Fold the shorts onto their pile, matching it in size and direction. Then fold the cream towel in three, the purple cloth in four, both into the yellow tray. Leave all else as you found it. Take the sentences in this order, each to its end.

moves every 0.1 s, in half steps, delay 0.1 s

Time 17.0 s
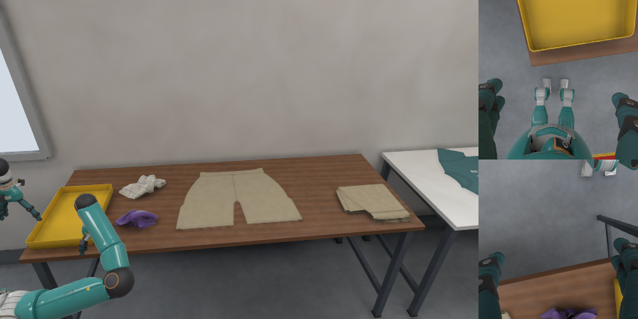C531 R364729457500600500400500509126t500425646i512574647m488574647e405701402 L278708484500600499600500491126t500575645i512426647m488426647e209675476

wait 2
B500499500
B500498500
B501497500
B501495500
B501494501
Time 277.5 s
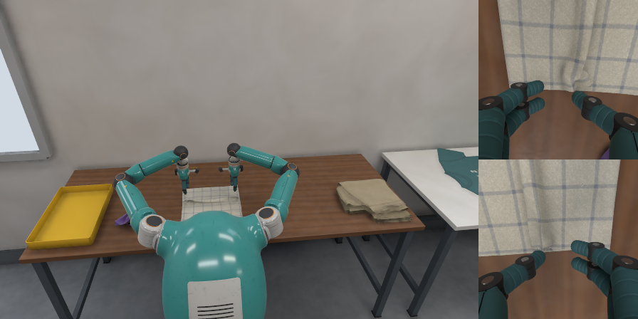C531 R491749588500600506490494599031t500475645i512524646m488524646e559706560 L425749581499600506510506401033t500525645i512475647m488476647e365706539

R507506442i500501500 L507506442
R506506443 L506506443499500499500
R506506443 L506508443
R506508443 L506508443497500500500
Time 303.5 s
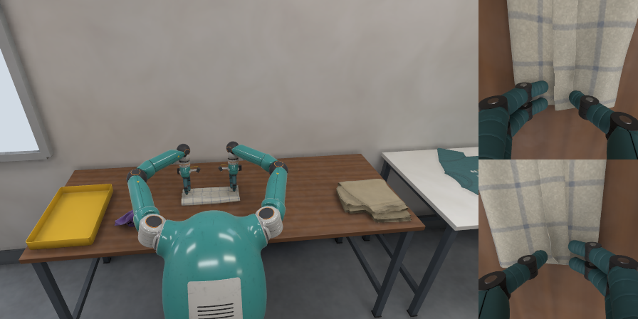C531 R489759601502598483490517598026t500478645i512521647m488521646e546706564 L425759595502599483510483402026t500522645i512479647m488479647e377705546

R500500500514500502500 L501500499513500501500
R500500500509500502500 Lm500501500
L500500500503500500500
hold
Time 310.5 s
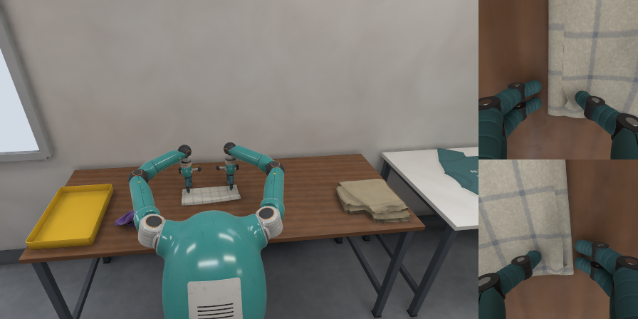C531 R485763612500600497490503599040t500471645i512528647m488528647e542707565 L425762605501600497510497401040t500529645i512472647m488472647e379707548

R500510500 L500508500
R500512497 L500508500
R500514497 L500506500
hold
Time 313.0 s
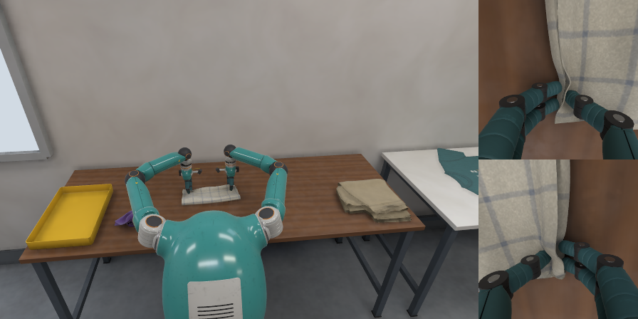C531 R485763608500600499490501599009t500483644i512508647m488508647e546707564 L426763601500600500510500401003t500515646i512497647m488495647e375707546

Ri500493499m500494499
Rm500495500 Li500520489
Rt500503499i500495497m500496498 Lt500476487
Rt500514495i500488494m500489494
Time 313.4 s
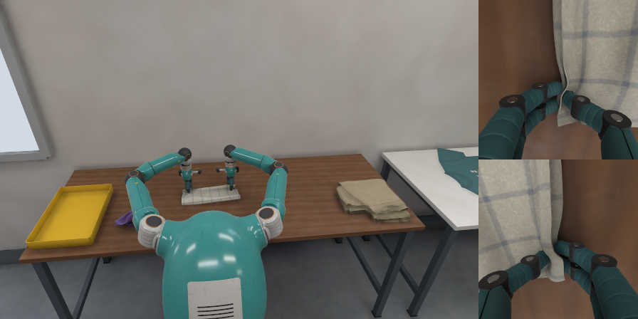C531 R485763608500600500490500599004t500482644i512503647m488504647e546707564 L426763601500600500510500400000t500512644i512497646m488496646e375707546

Rt500523490i500482490m500483490
R501510501t500524489i500481489m500482490
Rt500523489
R501504501 L497500500
R503482497497500500500 L497476497494498500500
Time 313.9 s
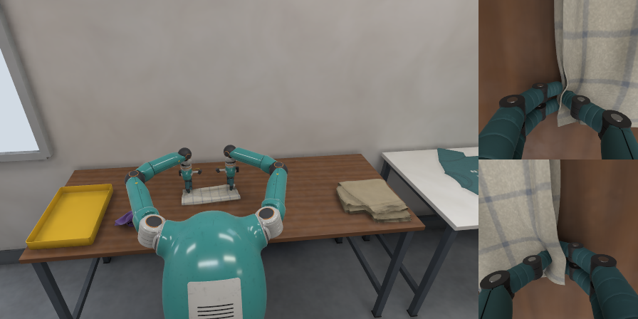C531 R485763608500600499489501599000t500485644i512502646m488502646e545707564 L426763601500600500510500400000t500512644i512497646m488496646e375707546

R504458490493502499500 L498452493492498500500
R505444483493502499500 L502440486493500499500
R503444476494500500500 L502444477493500499500
R504446469494500500500 L503448470494500500500
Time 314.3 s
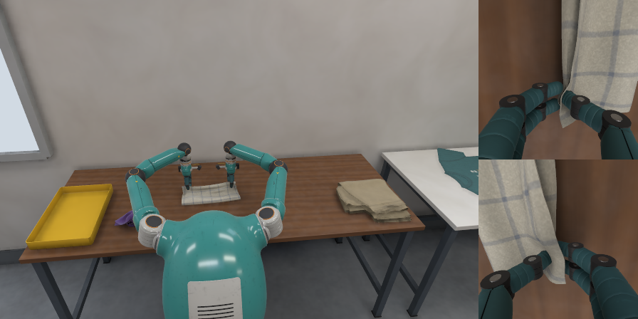C531 R485756606501600495490505599000t500485644i512502646m488502646e545704564 L426755599500600496511496401000t500511644i512497646m488496646e376704546

R504450463 L504450463494500500500
R504452460 L505452459
R504452457 L505454456500500500500
R507452454501500501500e525470485 L505454453503500500500
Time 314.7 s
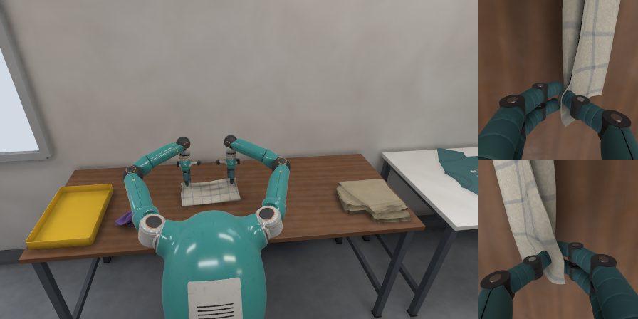C531 R486745598501600493490507599000t500485644i512502646m488502646e548699562 L427744592500600492511492401000t500511644i512498646m488496646e375699544

R505454456504500501500e523466483 L504454455504500501500
R504454463506500500500e515472487 L504452463504500501500
R503450470 L503450473506500500500e494466483
R503448479503500500500 L503448479e499454480
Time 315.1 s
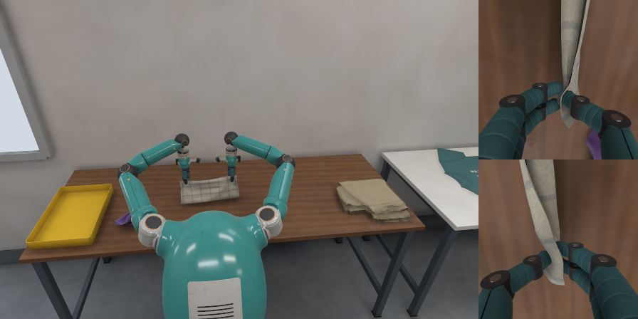C531 R487734589500600497490503599000t500485644i512502646m488502646e553693559 L427734582500600496511496401000t500511644i512498646m488496646e371693540

R501444484e499462486 L502444483e505456483
R501440487e496454483 L502440486501500501500e508460486
R501436490501500501500e495460485 L501438490e511454483
R501436493503498500500e492462485 L501436493503500500500e514458485
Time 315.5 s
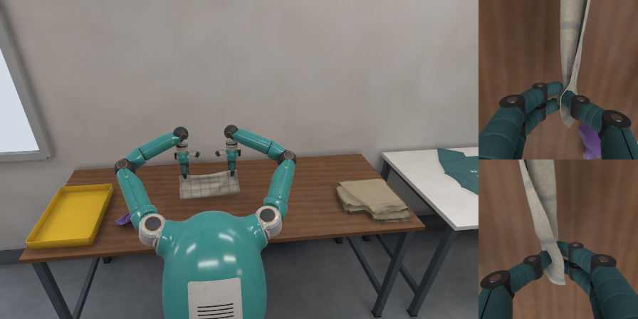C531 R488722585500600498490502600000t500485644i512502646m488502646e553685556 L428721578500600498511498401000t500511644i512498646m488496646e371684536

R501440496e491458481 L501440496e514470491
R500464497e494472486 L500464497
R500490500500500500500 L500490500
hold
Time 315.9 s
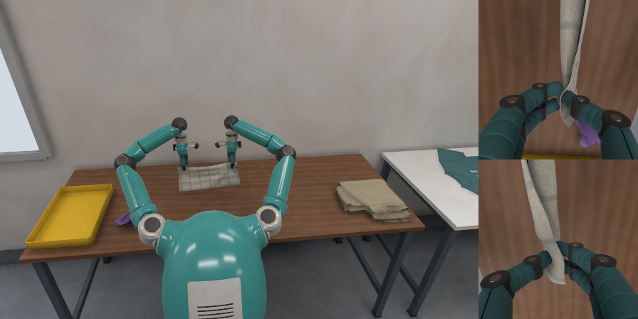C531 R488710584500600500490500599000t500485644i512502646m488502646e551677552 L428710577500600500510500401000t500511644i512498646m488496646e373677534

R500500500
hold
hold
hold
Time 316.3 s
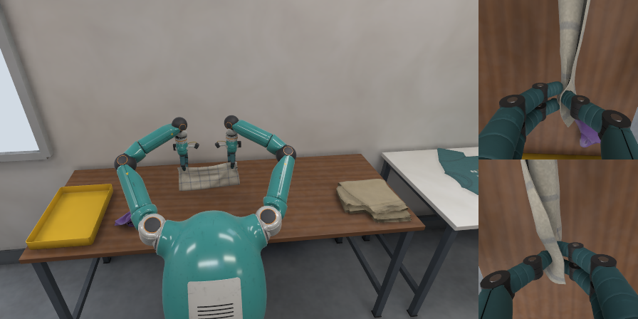C531 R488710584500600500490500599000t500485644i512502646m488502646e551677552 L428710577500600499510499401000t500511644i512498646m488496646e374677534

hold
hold
B499502501
B499506503
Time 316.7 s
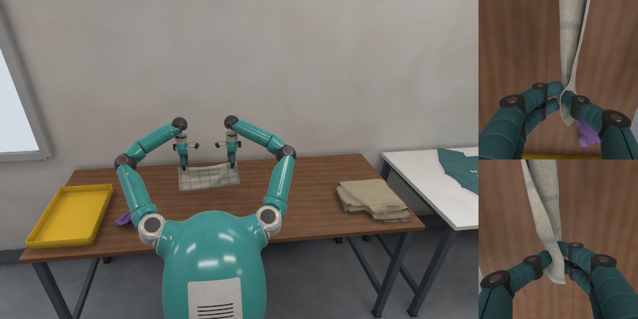C531 R488710584500600500490500599000t500485644i512502646m488502646e551677552 L428710577500600499510499401000t500511644i512498646m488496646e374678534

B499511506
R496500499 B499516508
B498521510
B498525512
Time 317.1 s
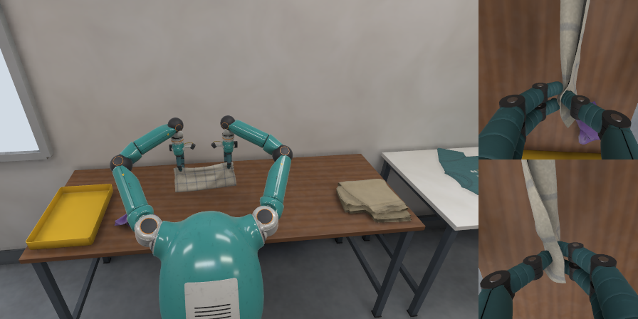C531 R482710583500600500488500599000t500485644i512502646m488502646e545677553 L422710576500600499512499401000t500511644i512498646m488496646e368678531

B497528514
B497531516
B497533517
B496535518
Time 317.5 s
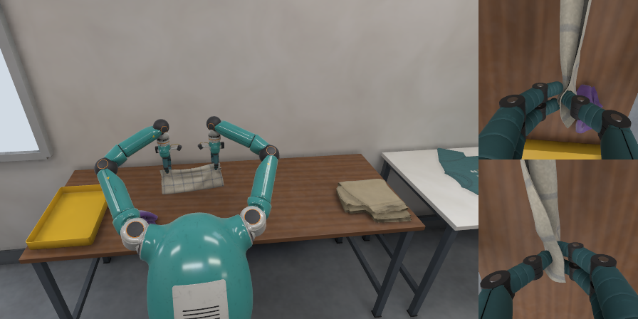C531 R464711581500600500484500599000t500485644i512502646m488502646e529677553 L405710571500600499516499401000t500511644i512498646m488496646e353678524

B496537518
B496537518
B497537518
B497535518
